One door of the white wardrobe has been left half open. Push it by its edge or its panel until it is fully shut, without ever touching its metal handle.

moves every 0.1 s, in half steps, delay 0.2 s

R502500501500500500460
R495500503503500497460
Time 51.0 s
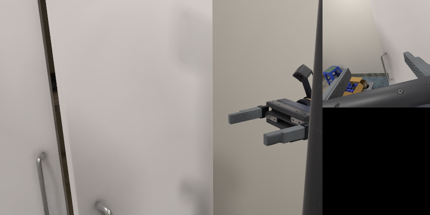C516 R536555394405507469469498595110e584495349

R488500505507500489460
R479500509513498481460
R472498511517498474460
R468498512523500469460
R468496510523502469460
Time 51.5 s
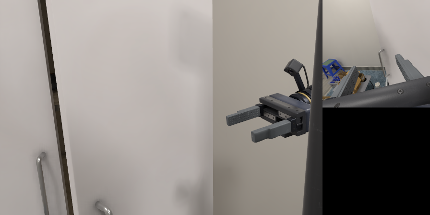C516 R532555395407519469467494594073e586496344

R468494510522502471460
R470492511524502471460
R470492511524504471460
R471492509526506472467
R471492509528506474500
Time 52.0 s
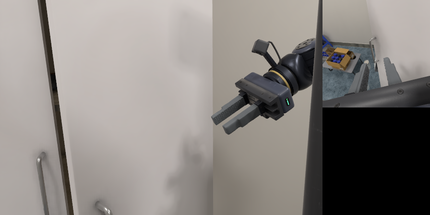C516 R524554398417551477465484592028e601501335

R469490508528506474500
R467488508529506477500
R465488507530506479500
R467488508529506483500
R465488505531508485500
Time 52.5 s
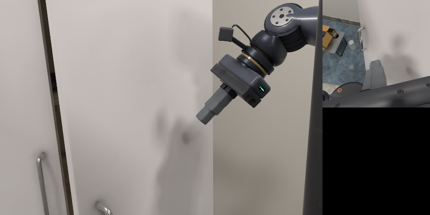C516 R515552399432573497463469588000e619502346

R464488503532508488500
R462488502533508492500
R464490503533508494500
R465490499534508497500
R467490499532508498500
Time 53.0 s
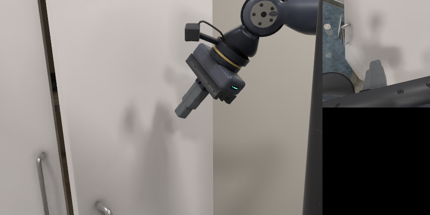C516 R504549400441577524464448578000e622499365

R473490501523506500500
R485492502515504500500
R496496501
hold
hold
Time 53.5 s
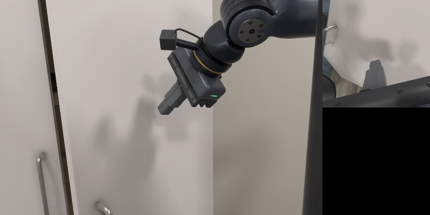C516 R497547400444571543467433567000e614495374

hold
hold
R504500501
hold
R503500503
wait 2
R499500502
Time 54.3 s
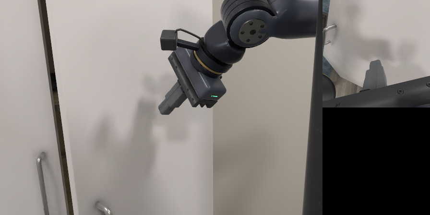C516 R497547400444571544467433566000e615495374

R492500508502502501500
R484498514
R481498518504504499500
R481500518505506497500
R480500520505508497500
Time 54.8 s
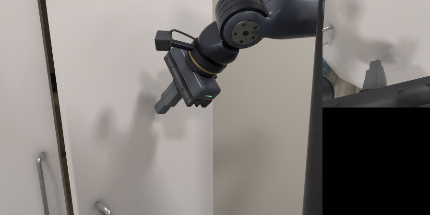C516 R495546402445570545468432566000e612495374

R482500522503510497500
R478500527505510495500
R472500536506512493500
R470500542506514493500
R471500546506516491500
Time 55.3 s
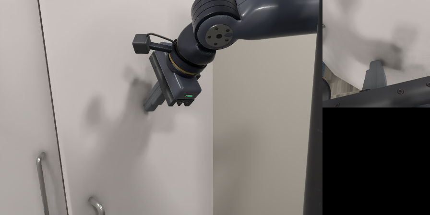C516 R489547408452570553470430565000e603493374

R473500547506516491500
R475498547506516491500
R479498546505516491500
R482498543506516491500
R485500541506514493500
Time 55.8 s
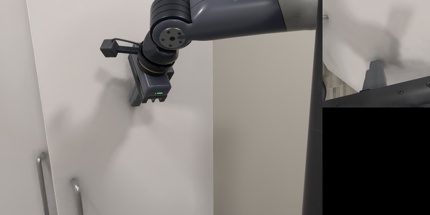C516 R481547420466570562474429566000e586491374

R487500540506512493500
R490498537506512493500
R491498535505510495500
R496498532505510497500
R499498529503510497500
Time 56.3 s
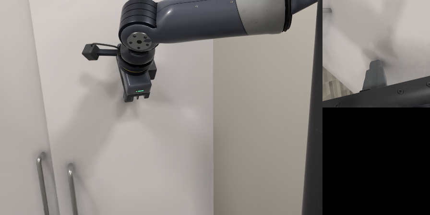C516 R477547431480569570477428565000e573493376

R500498525503508497500
R498500522503506497500
R499500520503506497500
R500498516503506497500
R500498515
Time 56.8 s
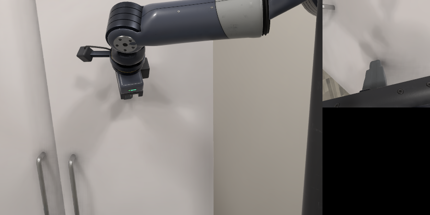C516 R476547438488567573480427565000e566494378

R501498513501502498500
R502498507500502500500
hold
hold
hold
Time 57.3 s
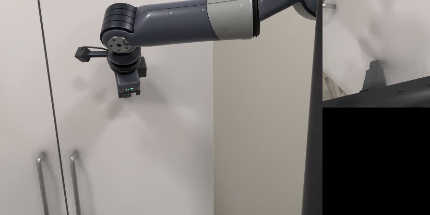C516 R475547441491567574481426565000e563495380

hold
R502498499
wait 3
R502496486
R504490470500500500540
R505484452500500500540
R507480442500500500540
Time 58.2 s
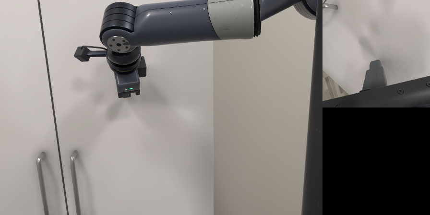C516 R475546439491567574481426565000e563495379

R506478431500500500540
R507478427500500500540
R506478429500500500540
R505478433500500500540
R505480441500500500540
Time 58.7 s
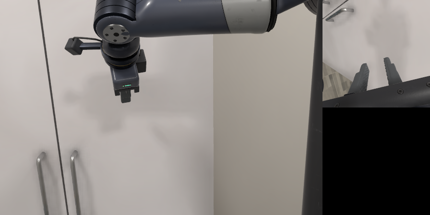C516 R476541421491567574481426564038e566494375

R506484454500502500540
R505488466498500499540
R504494478498500499540
R503496490
hold
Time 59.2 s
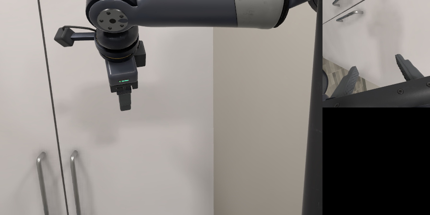C516 R477536408491567574481426564083e567494372

hold
hold
hold
hold
hold
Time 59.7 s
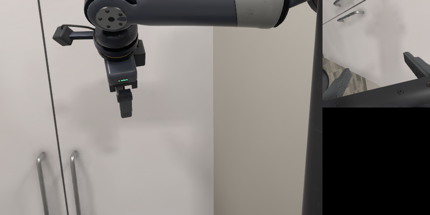C516 R477536407491567574481426565109e567494372

hold
hold
hold
hold
hold
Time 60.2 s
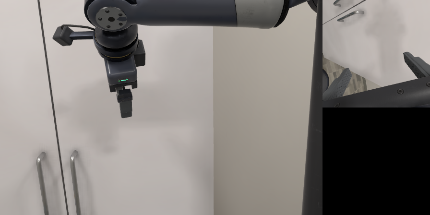C516 R477536407491567574481426565109e567494372

done
